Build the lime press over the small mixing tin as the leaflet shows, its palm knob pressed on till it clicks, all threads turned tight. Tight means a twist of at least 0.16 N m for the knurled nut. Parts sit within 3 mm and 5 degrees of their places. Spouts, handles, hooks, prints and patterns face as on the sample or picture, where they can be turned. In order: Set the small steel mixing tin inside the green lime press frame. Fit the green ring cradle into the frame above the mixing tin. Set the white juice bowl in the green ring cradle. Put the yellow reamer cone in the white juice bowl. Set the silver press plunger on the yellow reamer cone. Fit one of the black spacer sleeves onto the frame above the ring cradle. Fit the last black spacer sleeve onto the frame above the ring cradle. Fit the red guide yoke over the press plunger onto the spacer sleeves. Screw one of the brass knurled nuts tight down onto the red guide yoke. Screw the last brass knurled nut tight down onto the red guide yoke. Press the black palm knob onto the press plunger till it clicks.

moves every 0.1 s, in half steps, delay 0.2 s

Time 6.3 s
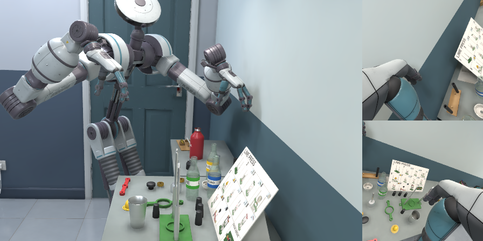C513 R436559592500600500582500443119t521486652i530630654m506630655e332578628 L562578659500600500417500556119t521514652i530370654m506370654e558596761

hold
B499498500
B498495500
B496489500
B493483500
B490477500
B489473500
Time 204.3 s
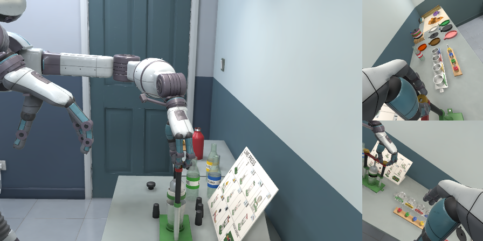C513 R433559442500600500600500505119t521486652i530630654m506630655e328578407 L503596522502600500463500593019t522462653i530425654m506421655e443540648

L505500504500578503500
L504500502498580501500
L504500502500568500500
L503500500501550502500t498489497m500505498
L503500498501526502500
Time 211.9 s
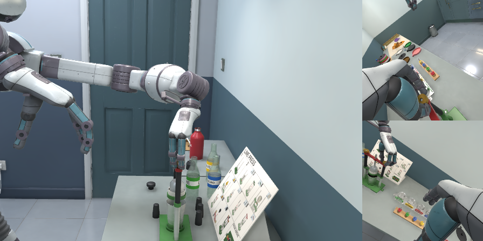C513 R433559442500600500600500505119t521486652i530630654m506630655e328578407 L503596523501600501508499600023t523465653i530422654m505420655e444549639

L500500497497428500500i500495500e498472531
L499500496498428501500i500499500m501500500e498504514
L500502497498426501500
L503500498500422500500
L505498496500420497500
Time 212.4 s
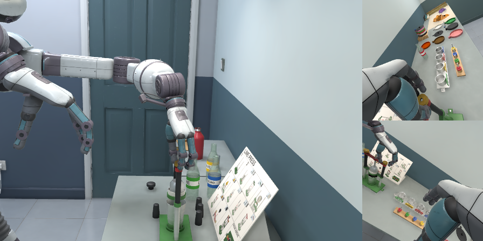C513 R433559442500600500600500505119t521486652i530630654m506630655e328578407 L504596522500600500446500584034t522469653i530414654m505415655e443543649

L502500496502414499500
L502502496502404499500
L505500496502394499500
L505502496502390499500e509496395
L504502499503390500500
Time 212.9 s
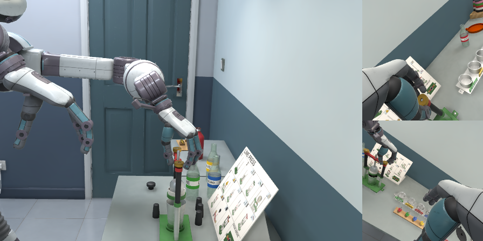C513 R433559442500600500600500505119t521486652i530630654m506630655e328578407 L504596522500600499403500526034t522469653i530415654m506415655e445542641

L503500500503392500500e500486380
L501502502503392500500e494474379
L501500502504390499500e487460376
L501500502504392502500e481472378
L501500502504400502500e476468384
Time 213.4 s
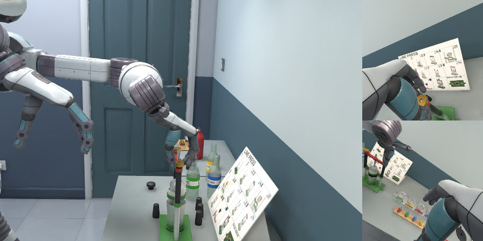C513 R433559442499600500600501505119t521486652i530630654m506630655e328578407 L505596522501600498423499436034t522469653i530415654m506415655e445540614

L500500503504412502500t500497500i500501500m500503500e474458398
L498498501503432500500t500493500i500505500m500506500e476458419
L498498501503454500500t500490500i500508500m500505500e481472442
L500496500500478500500t500495500i500509500m500505500
Lt500501500i500504500m499500500
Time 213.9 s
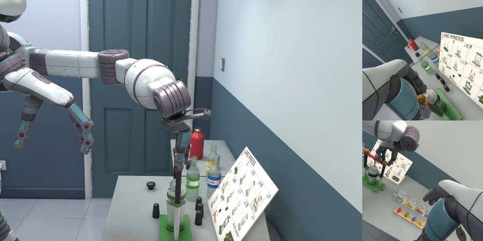C513 R433559442499600500600501505119t521486652i530630654m506630655e328578407 L506596523501600499489499401031t522468653i530416654m506417655e440531589

Lt500498499i500499500m500501499
L500500500501506502500t500489497i500503498m500503498
L500500500501522502500t501481495i500509497m500506498
L499500498500544500500t502478494i499511497m500507498e514494547
L498500501499568498500t501480494
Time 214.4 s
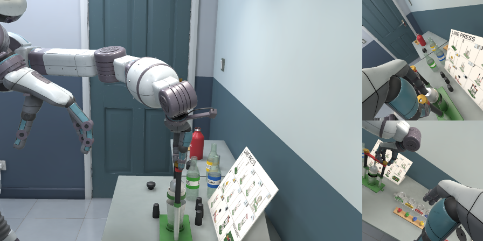C513 R433559442500600500600500505119t521486652i530630654m506630655e328578407 L506596523501600500502500400022t522464653i530423654m506421654e439529585

L498500501500586500500e524498591
L498500501500598500500i500511496m501507497e524512609
L497500500498604501500e522522620
L498500501497608500500e517530626
L498500501497610500500
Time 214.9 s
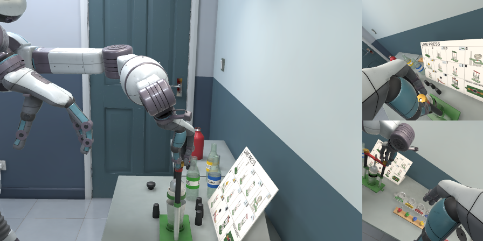C513 R433560442500600500600500505119t521486652i530630654m506630655e328578407 L505596522500600501444501417018t523461653i529424654m505422654e444529603

L497498502497610500500
L498500504497608500500e497500616
L498500504497608500500
L498500504497604500500e491510593
L501500504497594500500
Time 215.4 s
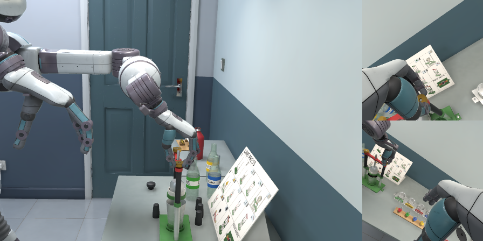C513 R433559442500600500600500505119t521486652i530630654m506630655e328578407 L504596521500600501400500498018t523462653i530425653m506422654e446532632

L501500504497586500500
L501500504498578501500
L502500503498574501500e495522521
L504500505497570502500
L504498505497570502500
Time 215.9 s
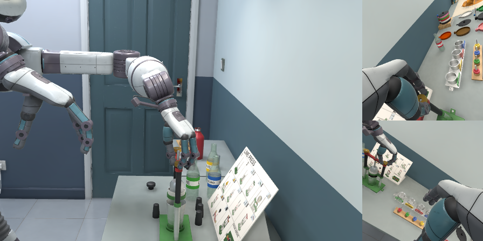C513 R433559442500600500600500505119t521486652i530630654m506630655e328578407 L503596522501600501430500571018t523461653i530424654m506422654e444536648

L505500504498572501500t499481494i500510497
L504500502500572500500
L504500502500574500500
L504500502498580501500
L504500502498578501500
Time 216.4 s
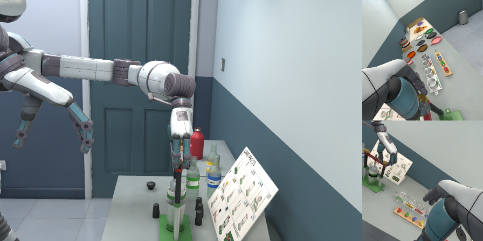C513 R433559442500600500600500505119t521486652i530630654m506630655e328578407 L503596523501600500485500599018t523461653i531424654m506422654e444545645

L503500500500564500500
L503500500501544502500
L502500499501522502500
hold
hold
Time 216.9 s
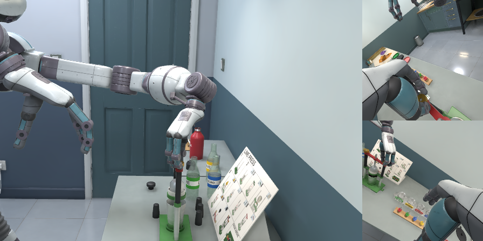C513 R433559442500600500600500505119t521486652i530630654m506630655e328578407 L503596523501600499542500591018t523461653i531424654m506421654e445550629

Lt498485495i499508497m500506498
L502498499500498500500t499494498i500503499m500502499
Lt500501500i500499500m500499500
L502498499500498500500
L500498497500486500500i500499500m500499500
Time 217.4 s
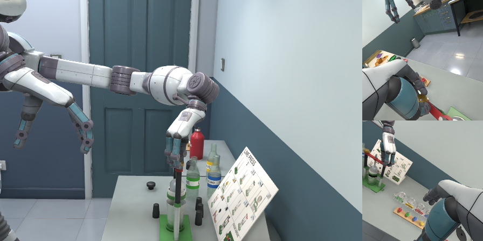C513 R433559442500600500600500505119t521486652i530630654m506630655e328578407 L503596523500600500544500590019t523462653i531424654m506421654e445550627

L500500497500468500500t500501500i500499500m500499500
L502500499500446500500t500502500i500497500m500497500e497496564
L499500498499430498500t499505499i500494500m500495500e496480580
L499500498499424498500t499505499i499494500m500497500e494462578
L499498498497424500500t499503500i499495500m500498500
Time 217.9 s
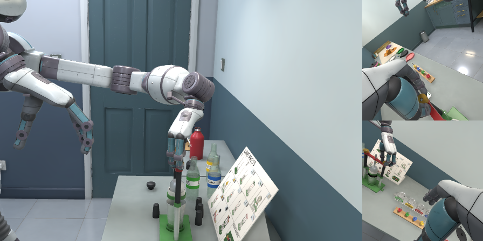C513 R433559442500600500600500505119t521486652i530630654m506630655e328578407 L504596523500600501524499597025t523465653i531421654m506419654e445550634

L500500497497426500500e495450548
L500502497497428500500e496460532
L500500497499432498500e497492517
L500502497500428500500e498538504
L500502497500422500500e498570487
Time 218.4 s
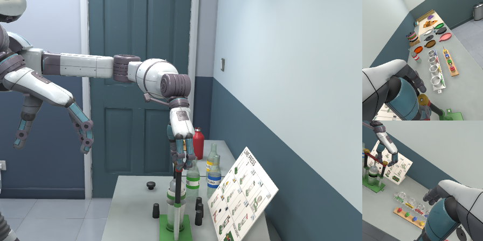C513 R433559442500600500600500505119t521486652i530630654m506630655e328578407 L504596522500600500459500591034t522469653i530415654m506415654e443539648

L503498498500416497500i500501501e499556471
L504498499500416497500
L503498498502424499500t499496500m500502500
L500502497502440499500t499493500i500504500m500506500
L502502499503458498500t500490500i500506500m500509500e506492464
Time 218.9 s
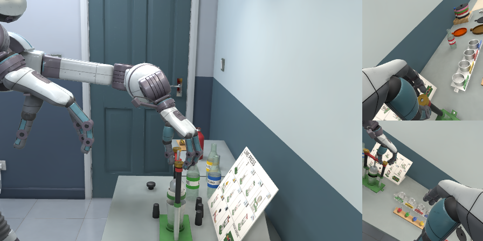C513 R433559442500600500600500505119t521486652i530630654m506630655e328578407 L504596522500600499410501544034t522469653i530415655m506415654e443549644

Lt500499500i500506500m500505500
L501500502503494500500t500502500i500506500m500499500
Lt500496499i500502499m500501499
L501500502500508500500t501487497i500506498m500504499
L500502500500530500500t501482496i500508497m500506498
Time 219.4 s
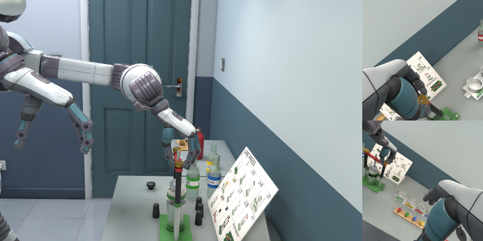C513 R433559442500600500600500505119t521486652i530630654m506630655e328578407 L504596522501600499401501514024t521466654i530422655m506421655e444549637

L498500501500550500500t501486497i500506498m500504499
L500500503500558500500t501485496i500506498m500505498
L501500502500560500500t501484495i499507498m501506498e495500538
L501500502500560500500t500482494i499509497
L501500502498560501500t500480494i499510497m501507498
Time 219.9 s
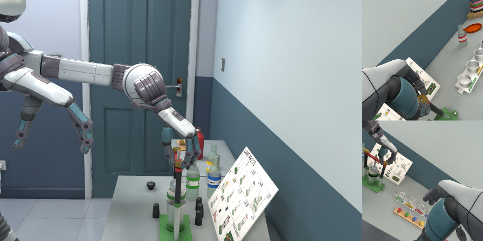C513 R433559442500600500600500505119t521486652i530630654m506630655e328578407 L504596522501600500409501542020t522463653i530424654m505422654e443550643

L501500502498560501500
L501500502498550501500m500507497
L501500502498530501500
L503500500
hold
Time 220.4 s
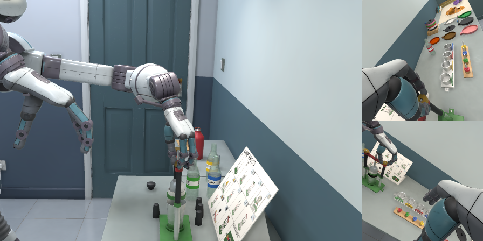C513 R433559442500600500600500505119t521486652i530630654m506630655e328578407 L503596522501600500441500581019t522462653i530424654m506422654e443551648

hold
L503500500500512500500e500496500
L501500502500528500500
L501500502500548500500
L501500502500564500500
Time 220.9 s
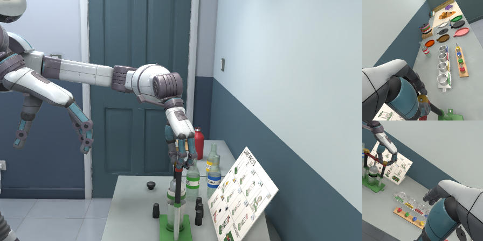C513 R433559442500600500600500505119t521486652i530630654m506630655e328578407 L503596522500600500445500584019t522463653i530424654m505422654e442552648

L502500503500574500500
L502500503500578500500
L502500503500578500500
L501500502500574500500t498481494m501508497e508494425
L503500500501560502500
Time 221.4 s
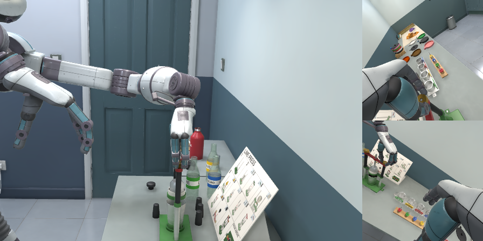C513 R433559442500600500600500505119t521486652i530630654m506630655e328578407 L503596523501600500499500600019t523462653i530424654m505422654e443556641

L503500500501544502500
L502500499501524502500
hold
hold
Lt499485496i500508498m501507498
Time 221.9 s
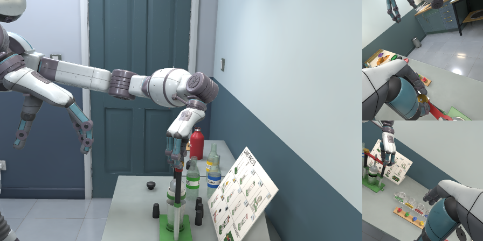C513 R433559442500600500600500505119t521486652i530630654m506630655e328578407 L503596523500600499543501590019t522462653i530424654m506422654e444555627

Lt500494499i500503499m500503499
Lt500501500i500499500m499500500
L502500499500496500500m500499500
L502500499500484500500i500499500
L500502500500466500500t500500499i500499500m501498500
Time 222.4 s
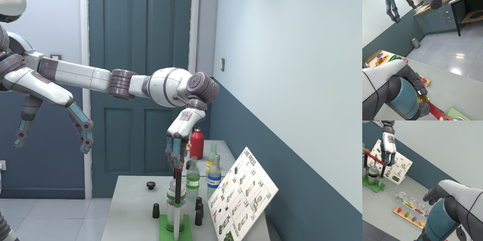C513 R433559442500600500600500505119t521486652i530630654m506630655e328578407 L503596523500600500544500590021t522463654i530424654m505421655e444555626

L500502500500442500500t499502500i500497500m500497500e496504570
L500500500499424498500t499505500i500493500m500495500
L500498497499418498500t499505500i499492500
L499500496497420500500
L499500496497422500500t500501500i500498500
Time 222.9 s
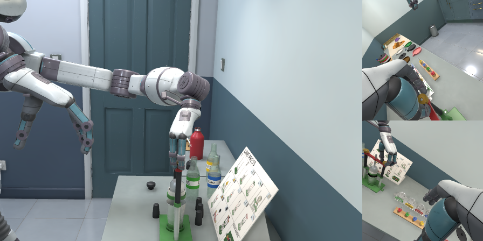C513 R433559442500600500600500505119t521486652i530630654m506630655e328578407 L504596523500600501507499600028t522466653i530419654m506418655e443555638

L500500497499422498500t500499500i500501500e496486532
L500498497499424498500t500497500m500502500
L500500497499436498500t500494500i500504500m500505500
L502500499500452500500t500491500i500507500m500505500
L502500499500472500500t500496500i500510500m500505500
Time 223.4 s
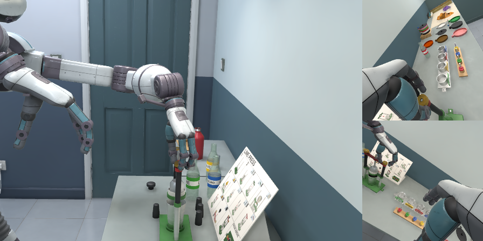C513 R433559442500600500600500505119t521486652i530630654m506630655e328578407 L504596522500600500447500585034t521469653i529415654m506415655e442552648

Lt500501500i500504500m500506500
Li500505500
L501500502502506499500t501491498i500503499m500501499
L500500503502526499500t502482496i500507498m500502498
L500500503500550500500t502482496e499502508
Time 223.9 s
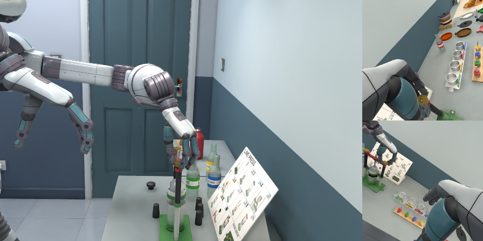C513 R433559442500600500600500505119t521486652i530630654m506630655e328578407 L504596522500600499425501566024t521467654i529422655m506423655e443551647

L500500503500562500500i500508497m500504498
L501500502500566500500t501483495i500509497m501505498
L500500500500566500500t500482494i500512496m501506497
L500500500498562501500t500481494
L500500500498540501500
